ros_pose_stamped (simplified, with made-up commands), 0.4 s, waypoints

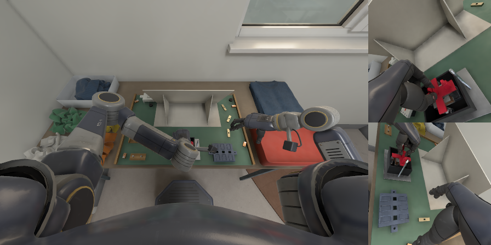R 341 -268 987, 0 0 -100, 57 82 0, 96, tips 16 -12 123, 23 106 124, 6 106 125, -10 40 66, -21 39 59. L 337 -3 900, 6 4 -100, -100 -7 -6, 0, tips 15 -37 124, 16 -57 125, 7 -45 63, -10 -43 56, -22 -42 50. Base. Head 0 58. Camera 101 -2 1473, 53 0 -85, 0 -100 0
right_pose: {position: {x: 0.3407, y: -0.2680, z: 0.9871}, orientation: {x: -0.301, y: -0.954, z: -0.002, w: 0.000}}
right_gripper: {position: 0.0960}
right_thumb: {thumb_x: 0.0156, thumb_y: -0.0123, thumb_z: 0.1228}
right_index: {index_x: 0.0234, index_y: 0.1062, index_z: 0.1241}
right_middle: {middle_x: 0.0062, middle_y: 0.1064, middle_z: 0.1254}
right_ring: {ring_x: -0.0102, ring_y: 0.0398, ring_z: 0.0663}
right_little: {little_x: -0.0215, little_y: 0.0392, little_z: 0.0593}
left_pose: {position: {x: 0.3370, y: -0.0029, z: 0.9002}, orientation: {x: -0.730, y: 0.683, z: -0.008, w: 0.035}}
left_gripper: {position: 0.0000}
left_thumb: {thumb_x: 0.0153, thumb_y: -0.0373, thumb_z: 0.1240}
left_index: {index_x: 0.0163, index_y: -0.0565, index_z: 0.1255}
left_middle: {middle_x: 0.0065, middle_y: -0.0447, middle_z: 0.0631}
left_ring: {ring_x: -0.0101, ring_y: -0.0430, ring_z: 0.0556}
left_little: {little_x: -0.0219, little_y: -0.0417, little_z: 0.0504}
base: {forward: 0.0000, left: 0.0000, turn_left: 0.000}
head: {pan: -0.002, tilt: 1.014}

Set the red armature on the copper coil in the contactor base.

right_pose: {position: {x: 0.3407, y: -0.2682, z: 0.9872}, orientation: {x: -0.301, y: -0.954, z: -0.001, w: 0.000}}
right_thumb: {thumb_x: 0.0146, thumb_y: -0.0115, thumb_z: 0.1230}
right_index: {index_x: 0.0227, index_y: 0.1058, index_z: 0.1238}
right_middle: {middle_x: 0.0061, middle_y: 0.1060, middle_z: 0.1253}
right_ring: {ring_x: -0.0103, ring_y: 0.0405, ring_z: 0.0655}
right_little: {little_x: -0.0212, little_y: 0.0392, little_z: 0.0593}
left_pose: {position: {x: 0.3370, y: -0.0027, z: 0.8991}, orientation: {x: -0.730, y: 0.683, z: -0.008, w: 0.034}}
left_gripper: {position: 0.0046}
left_thumb: {thumb_x: 0.0151, thumb_y: -0.0336, thumb_z: 0.1242}
left_index: {index_x: 0.0151, index_y: -0.0618, index_z: 0.1259}
left_middle: {middle_x: 0.0065, middle_y: -0.0442, middle_z: 0.0638}
left_ring: {ring_x: -0.0102, ring_y: -0.0428, ring_z: 0.0555}
left_little: {little_x: -0.0214, little_y: -0.0413, little_z: 0.0513}
base: {forward: -0.0001, left: 0.0001, turn_left: 0.000}
